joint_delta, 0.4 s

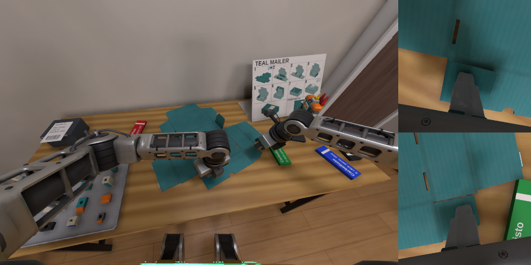R joints 57 61 -77 105 64 -59 17, 461 -253 798, 30 17 -94, 50 -87 0, 0. L joints 58 8 -88 98 54 -95 118, 340 -36 780, 7 5 -100, 49 -87 0, 0. Torso joints 391. Base. Head 0 48. Camera 117 1 1263, 67 0 -74, 0 -100 0

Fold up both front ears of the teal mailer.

R503511510445547514425500 L494499493490494509498500 B500500500
